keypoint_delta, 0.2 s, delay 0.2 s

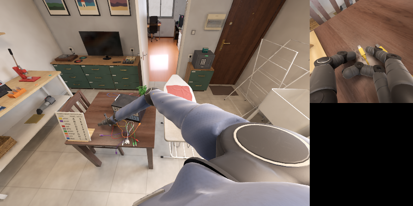R -551 971 717, -63 65 42, 69 22 69, 1, tips 0 -26 167, 15 20 177, -15 -25 119. Base. Camera 1732, 0 69 72, 100 0 0

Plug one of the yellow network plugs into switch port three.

R499502501504501502498499495t500504501i500496502m500500500 B500500500
